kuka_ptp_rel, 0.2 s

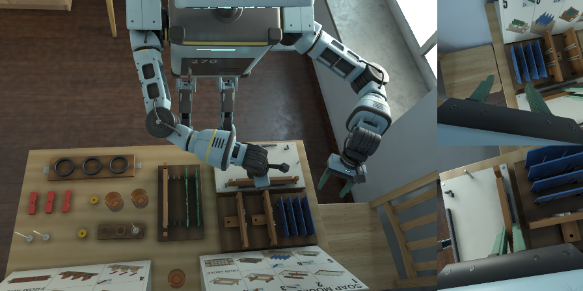R joints 93 -4 -76 68 -107 75 -23, 510 153 866, 0 38 -92, 100 0 0, 12. L joints 91 59 -59 97 -104 76 8, 592 346 962, 39 -18 -90, -43 -90 0, 66. Torso joints 423. Base. Camera 890 -170 1914, -44 14 -88, 10 99 11

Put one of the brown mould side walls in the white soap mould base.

R: PTP_REL {A1 -0.69, A2 0.70, A3 0.10, A4 0.72, A5 -0.15, A6 -1.03, A7 -0.24}
R: GRIP(0.0)
